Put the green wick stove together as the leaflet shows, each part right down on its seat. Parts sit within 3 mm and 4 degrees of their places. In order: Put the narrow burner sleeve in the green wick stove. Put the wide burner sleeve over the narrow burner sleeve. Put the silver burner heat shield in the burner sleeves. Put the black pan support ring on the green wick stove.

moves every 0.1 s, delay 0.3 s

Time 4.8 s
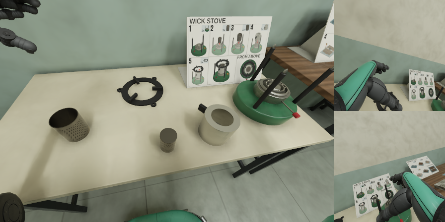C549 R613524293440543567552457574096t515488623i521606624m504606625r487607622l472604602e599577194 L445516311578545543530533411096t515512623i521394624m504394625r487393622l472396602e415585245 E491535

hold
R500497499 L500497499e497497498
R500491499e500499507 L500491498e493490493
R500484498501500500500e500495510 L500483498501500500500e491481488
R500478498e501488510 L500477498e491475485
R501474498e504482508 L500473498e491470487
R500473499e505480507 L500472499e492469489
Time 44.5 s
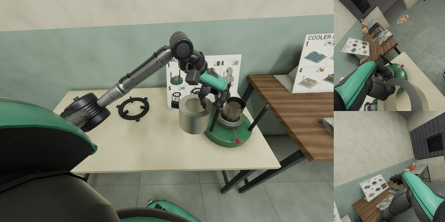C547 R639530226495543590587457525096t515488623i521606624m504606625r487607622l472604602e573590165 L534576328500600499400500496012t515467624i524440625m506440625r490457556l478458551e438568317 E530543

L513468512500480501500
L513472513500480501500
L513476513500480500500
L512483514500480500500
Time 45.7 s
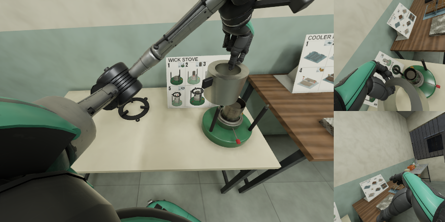C547 R639530226495543590587457525096t515488623i521606624m504606625r487607622l472604602e573590165 L551550346500600499438499421012t515467624i524440625m506440625r490457556l478458551e466550325 E530543

L512514515500480501500
L512514514501480500500e518493496
L512514512500481500500e515487498
L511513511500481500500e515482498
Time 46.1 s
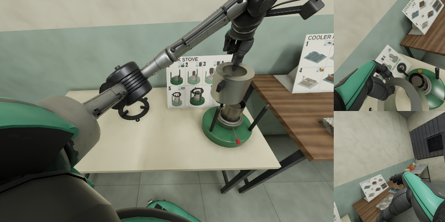C547 R639530226495543590587457525096t515488623i521606624m504606625r487607622l472604602e573590165 L557556354500600498463498407012t515467624i524440625m506440625r490457556l478458551e474549323 E530543

L510513511500480500500e518484495
L510513510500480500500
L510514508500480500500
L510513506500481500500
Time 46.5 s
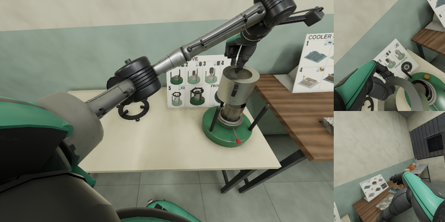C547 R639530226495543590587457525096t515488623i521606624m504606625r487607622l472604602e574590165 L562562359500600498491498400012t515467624i524440625m506440625r490457556l478458551e481544321 E530543

L509513505500482500500
L507510503500486500500i499504498m500506497
L505506501500491500500e513492491
L502502500500495500500e506493496
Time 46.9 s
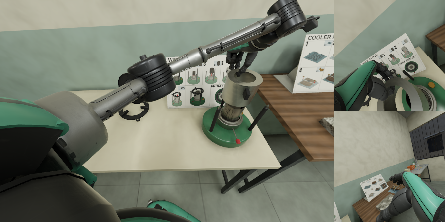C547 R639530226495543590587457525096t515488623i521606624m504606625r487607622l472604602e573590165 L566568363500600499520499402012t515467624i524440625m506440625r490457556l478458551e491541317 E530543

hold
hold
hold
L499506500498501500500
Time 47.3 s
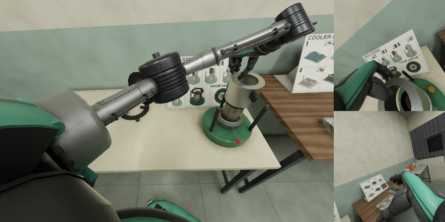C547 R639530226495543590587457525096t515488623i521606624m504606625r487607622l472604602e573590165 L569572364500600499534499406012t515467624i524439625m507440624r490457556l478458551e497538313 E530543

L498514500497500501500e499499501
L498523501497500502500e499498501
L498526501497500501500e498499502
L498532500e498504502
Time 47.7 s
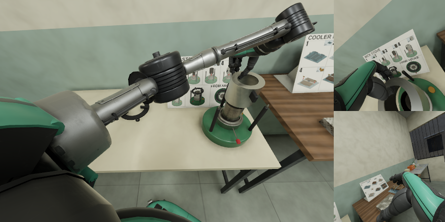C547 R639530226495543590587457525096t515488623i521606624m504606625r487607622l472604602e573590165 L568572364500600498534498406012t515467624i524440625m507440624r490457556l478458551e497538313 E530543

L499533500499500500500e498505501
L500533500e500506499
L500530500e501506499
L500522500e501505498
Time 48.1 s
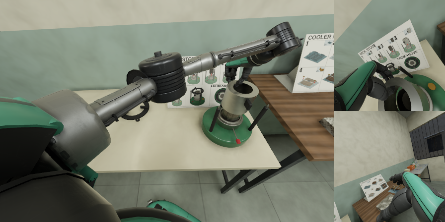C547 R639530226495543590587457525096t515488623i521606624m504606625r487607622l472604602e573590165 L568584364498600495534496406012t515467624i524439625m507440624r490457556l478458551e496539313 E530543

L500514499e501504498
L499509499e501502500
L499507500e500504499
L499504501e500503500
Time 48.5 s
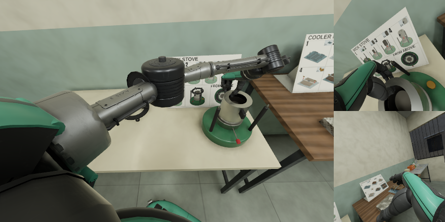C547 R639530226495543590587457525096t515488623i521606624m504606625r487607622l472604602e573590165 L568597364498600494534496406012t515467624i524439625m507440624r490457556l478458551e497541313 E530543

hold
L500499500
hold
L500500500t501492498i499503500m499505498
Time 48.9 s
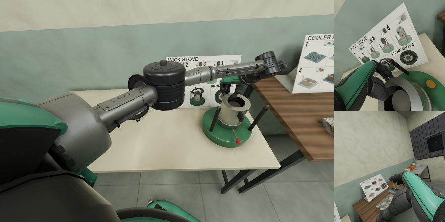C547 R639530226495543590587457525096t515488623i521606624m504606625r487607622l472604602e573590165 L568600364498600494534496406012t515467624i524440625m507440624r490457556l478458551e497543312 E530543

Lt500497499i500501500m500502499
L500500500500499500500t500501500i500499500m500499500
Lt500501500m500499500
Lt500501500i500498500m500498500
Lt500502500i500497500m500497500
Lt500506500i500494500m500494500r500501501l500501501
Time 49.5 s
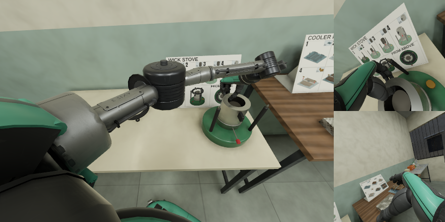C547 R639530226495543590587457525096t515488623i521606624m504606625r487607622l472604602e573590165 L568600364498600495535496406014t515468624i524439625m507439624r490457556l478458551e497543312 E530543

Lt500510500i500491500m500490501r500502504
Li500492500r500501503l501502505
Lr500501507l500501503
Li500497500m500498500l501501506
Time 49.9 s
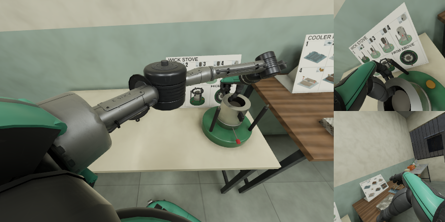C547 R639530226495543590587457525096t515488623i521606624m504606625r487607622l472604602e573590165 L568600364498600495535496406020t515471624i524436625m507436624r490457556l478458551e497543312 E530543

L499497500
L499489500r500500502l501501504
L498479500t500503500i500497500m500497500r500500502l500500502
L489472503t500508500i500492500m500491500
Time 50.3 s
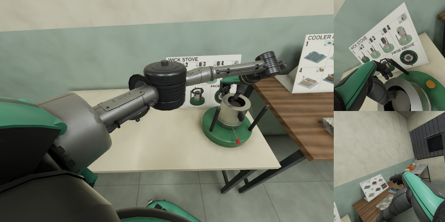C547 R639530226495543590587457525096t515488623i521606624m504606625r487607622l472604602e573590165 L568600364498600494535496406037t515479624i524428625m507428625r490459563l478460555e497543312 E530543

L476471508t500514500i500487500m500486500l500500501
L462481514t500517500i500484500m500483500
L452494517500500500500t500514500i500486500m500486500e451500525
L447502519e447502522
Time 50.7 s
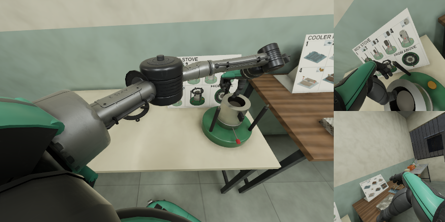C547 R639530226495543590587457525096t515488623i521606624m504606625r487607622l472604602e573590165 L566593364498600495535496406043t515482624i524424625m507424625r490459566l479461559e494540315 E530543

L447505519500499500500e448503516
L448508518
L449510518500500500500
L449513518
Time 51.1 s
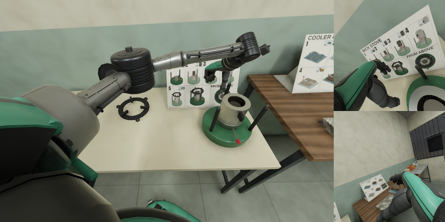C547 R639530226495543590587457525096t515488623i521606624m504606625r487607622l472604602e574590165 L548588371498600496535497406078t515499624i524406625m507406625r490459566l479461560e475539324 E530543

L449515518501500500500
L450517518e458502498
L451518518
L451519517500499500500
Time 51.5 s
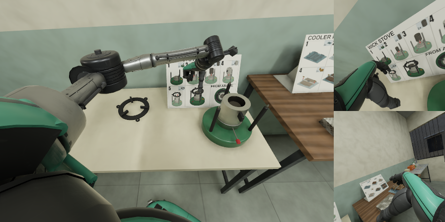C547 R639530226495543590587457525096t515488623i521606624m504606625r487607622l472604602e573590165 L526592378498600496535497407080t515501624i524406625m507405625r490459566l479461560e455542328 E530543

L451520517
L451519518
L451519518501500500500
L451519517e471498490
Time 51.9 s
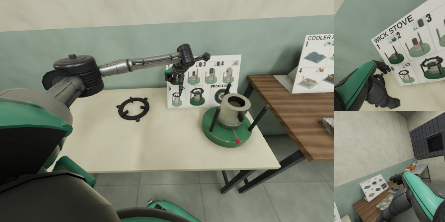C547 R639530226495543590587457525096t515488623i521606624m504606625r487607622l472604602e573590165 L506600386498600497536497407080t515500624i524406625m507405625r490459566l479461560e438544326 E530543

L450519517
L450518517501499500500
L451519517
L451519518501500499500
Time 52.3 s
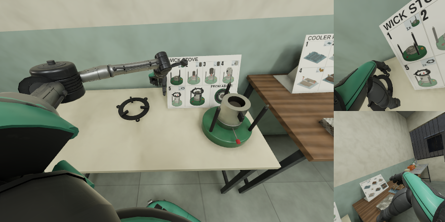C547 R639530226495543590587457525096t515488623i521606624m504606625r487607622l472604602e573590165 L485608393499600497536498407080t515500624i524406625m507405625r490459566l479461560e425545322 E530543

L451519518501500499500
L451518517
L451518517
L453518517501499500500e495500496
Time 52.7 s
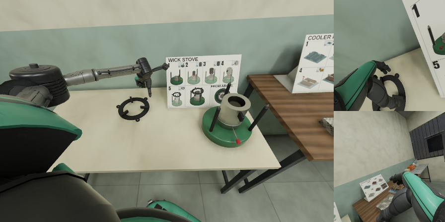C547 R639530226495543590587457525096t515488623i521606624m504606625r487607622l472604602e573590165 L465616400499600498536498407080t515500624i524406625m507405625r490459566l479461560e417545317 E530543

L456517516502499500500
L465513512
L475510507
L488504504
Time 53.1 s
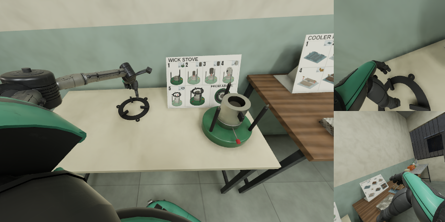C547 R639530226495543590587457525096t515488623i521606624m504606625r487607622l472604602e574590165 L444625407500600498537499407080t515500624i524406625m507405625r490459566l479461560e413546315 E530543

hold
hold
hold
L500507500t500494500i500506500m500505500
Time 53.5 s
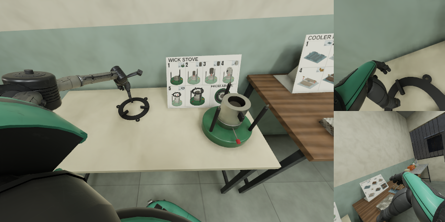C547 R639530226495543590587457525096t515488623i521606624m504606625r487607622l472604602e574590165 L433629411500600500537500407080t515500624i524406625m507405625r490459566l479461560e413547315 E530543

L500514501
L501522501m500505500
L502526501500500501500t500496500i500503500
L501526499t500499500i500501500m500502500
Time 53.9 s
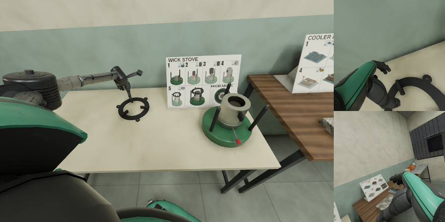C547 R639530226495543590587457525096t515488623i521606624m504606625r487607622l472604602e573590165 L433630411500600500537500407078t515500624i524407625m507406625r490459566l479461560e413547315 E530543

L500520500t500497500i500504500m500503500
L499515500t500493500i500509500m500508500
L500510500t500488500i500513500m500512500
L500506500t500488500i500512500m500512500
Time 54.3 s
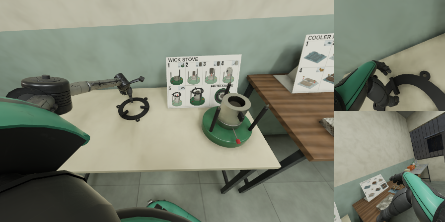C547 R639530226495543590587457525096t515488623i521606624m504606625r487607622l472604602e573590165 L434640411499600499537500407067t515494624i524412625m507411625r490459566l479461560e418552316 E530543

L500502500t500499500i500512500m500512500
Lt500502500i500499500m500512500
Lt501490499i499504499m499504499r500500499l500500499
Lt502476496i498508498m499506497r500500497l501500497
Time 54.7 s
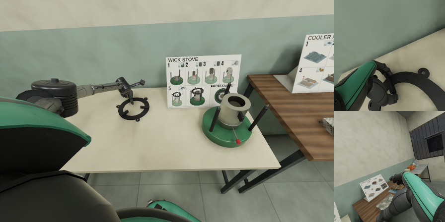C547 R639530226495543590587457525096t515488623i521606624m504606625r487607622l472604602e573590165 L434644411499600500537500407050t515488624i524423625m507422625r490459566l479461560e421555317 E530543

Lt503465492i498514497m499510495
Lt503468493m500511496r500500497
Lt503468493i499516497m500514496r500500497l501500497
hold
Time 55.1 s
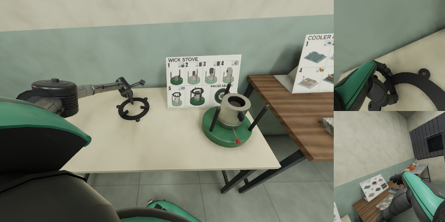C547 R639530226495543590587457525096t515488623i521606624m504606625r487607622l472604602e573590165 L434644412499600500537500407048t514488624i524425625m506425625r490459565l479461559e421555317 E530543

Lr500500497
L500500500r500500497l500500498
L501491499
L503479499500501500500
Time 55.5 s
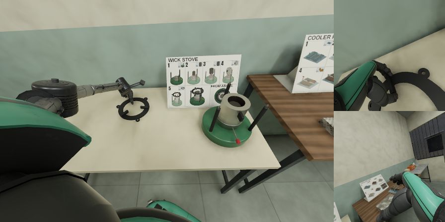C547 R639530226495543590587457525096t515488623i521606624m504606625r487607622l472604602e573590165 L434644412499600500537500407046t515487624i524426625m506426624r490460561l479461555e421555317 E530543

L510466498500503500500m499512497r500499498l500499498
L521459493499506499500e483479497
L534461489499509499500e487481498
L543467486499512499500i498516496r500499499l500499499e491486498
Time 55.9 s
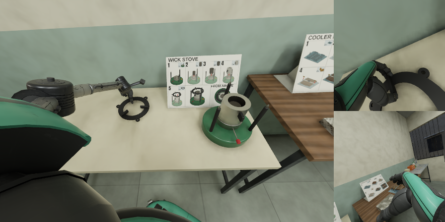C547 R639530226495544590587457525096t515488623i521606624m504606625r487607622l472604602e574590164 L434641411498600500537501407045t515486624i524426625m506427624r490460559l479461553e418553316 E530543

L548472484498513500500e495490499
L548472483498513500500m501515495e498492501
L549473482498514499500i498514497r499499499l500499500e500493502
L549472482498514499500e503494503
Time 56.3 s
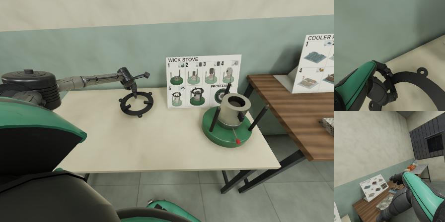C547 R639530226495543590587457525096t515488623i521606624m504606625r487607622l472604602e573590165 L446627408498600502525502403043t514484624i524427625m505425625r490459557l479460551e412546315 E530543

L549474481498514500500e506495505
L548474481498513500500e508496506
L548474480498513500500e508495506
L548473479498514499500
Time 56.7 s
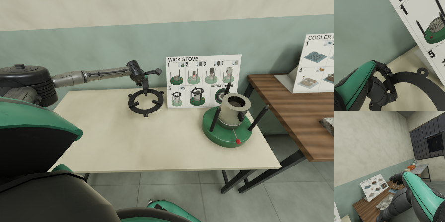C547 R639530226495543590587457525096t515488623i521606624m504606625r487607622l472604602e574590165 L467616400499600501506501400043t514484624i525428625m506425625r490458556l478458551e412543315 E530543

L548474479498514499500
L547474478499513500500
L547474478499513500500
L546474477498513500500
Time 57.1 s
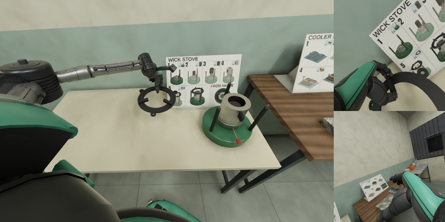C547 R639530226495543590587457525096t515488623i521606624m504606625r487607622l472604602e574590165 L487606392499600501487501401043t514484624i525427625m506425625r490458556l478458551e415541317 E530543

L546473477498513500500e521494510
L546474476498513500500e523493510
L546475476499513500500e525493510
L547476476498514500500e528494510
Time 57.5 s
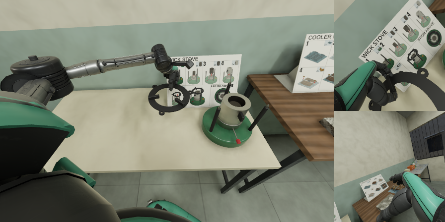C547 R639530226495543590587457525096t515488623i521606624m504606625r487607622l472604602e574590165 L506596384499600501468501405043t514484624i525427625m506425625r490458556l478458551e422541321 E530543

L548478478498514501500e533494510
L550480480499514500500e537495509
L552485482499513500500e540496507
L553488483499513500500e543497505
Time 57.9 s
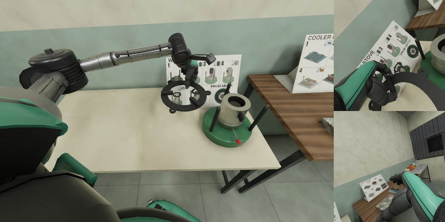C547 R639530226495543590587457525096t515488623i521606624m504606625r487607622l472604602e573590165 L526586374500600500450500413043t514484624i525427625m506425625r490458556l478458551e432538325 E530543

L554493486499514500500e546499502
L555496489499514500500e549499499
L556501493499513500500e552500495
L556504495500512500500e555500491
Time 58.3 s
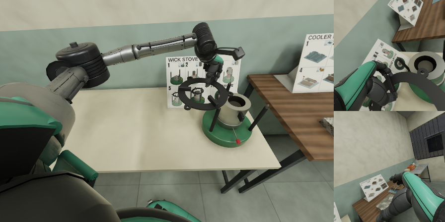C547 R639530226495543590587457525096t515488623i521606624m504606625r487607622l472604602e574590165 L547580366499600500434499425043t514484624i525427625m506425625r490458556l478458551e448537328 E530543

L554506496500512500500
L549505496500511500500
L538505496500509501500
L527503497500506501500t504470492i497515496
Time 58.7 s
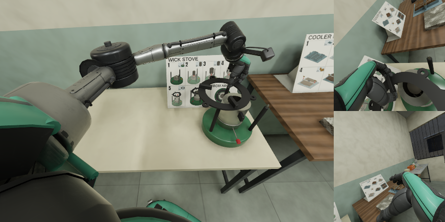C547 R639530226495543590587457525096t515488623i521606624m504606625r487607622l472604602e574590165 L571581363500600499421499439043t514484624i525427625m506425625r490457556l478458551e469537326 E530543

L513501499
hold
L498498501
hold
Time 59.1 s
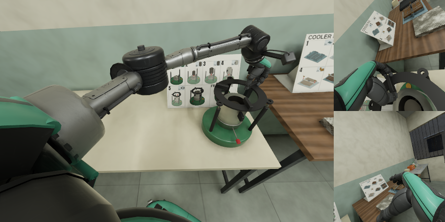C547 R639530226495543590587457525096t515488623i521606624m504606625r487607622l472604602e573590165 L588584362499600499413499450043t514484624i525427625m506425625r490457556l478458551e488537319 E530543

hold
L497503498499501501500
L495508498499502502500
L495510499
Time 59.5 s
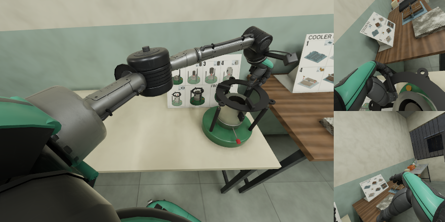C547 R639530226495543590587457525096t515488623i521606624m504606625r487607622l472604602e574590165 L589584362500600500413499450043t514484624i525427625m506425625r490457556l478458551e489537318 E530543

L498508499
L499507499
L499506500
L499503500
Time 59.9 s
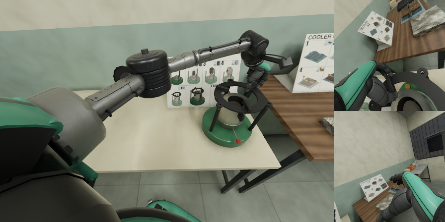C547 R639530226495543590587457525096t515488623i521606624m504606625r487607622l472604602e573590165 L588587362499600499412499452043t515484624i525427625m506425625r490457556l478458551e488539319 E530543

hold
hold
hold
L500498500
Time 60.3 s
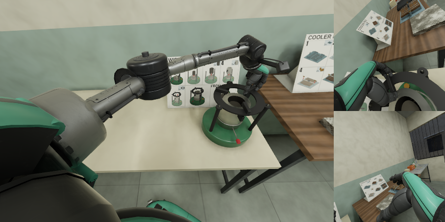C547 R639530226495543590587457525096t515488623i521606624m504606625r487607622l472604602e574590165 L588590362499600499412499452043t515484624i525427625m506425625r490457556l478458551e488541319 E530543

hold
hold
hold
hold
